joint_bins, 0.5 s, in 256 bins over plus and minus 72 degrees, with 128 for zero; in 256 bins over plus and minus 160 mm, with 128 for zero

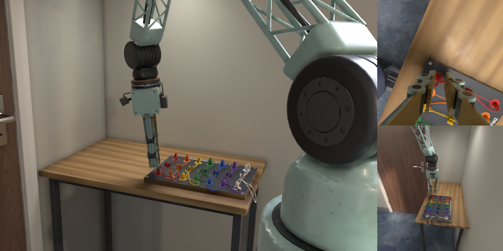R joints 40 45 110 -13 28 132, 559 -490 872, -10 -5 -99, 33 -94 2, 20. Torso joints 162. Base. Camera 85 531 1284, 32 -91 -25, -94 -34 3

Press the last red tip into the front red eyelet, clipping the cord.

139 114 136 137 128 55 103 128 128 128 128
